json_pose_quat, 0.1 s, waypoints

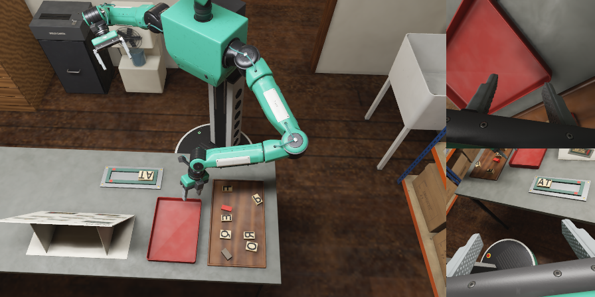R 360 -252 386, 26 72 -65, 88 -46 -15, 110. L 573 317 98, 33 0 -95, -89 34 -31, 62. Base. Camera 1016 797 1405, -45 -33 -83, -59 81 0
{"right": {"position": [0.360, -0.252, 0.386], "rotation": [0.274, -0.792, -0.444, -0.318], "gripper": 0.110}, "left": {"position": [0.573, 0.317, 0.098], "rotation": [0.137, -0.567, 0.807, -0.094], "gripper": 0.062}, "base": [0.000, 0.000, 0.000]}

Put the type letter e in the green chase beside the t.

{"right": {"position": [0.361, -0.253, 0.385], "rotation": [0.273, -0.792, -0.444, -0.318]}, "left": {"position": [0.559, 0.400, 0.085], "rotation": [0.056, -0.454, 0.889, -0.027]}, "base": [0.000, 0.000, 0.001]}
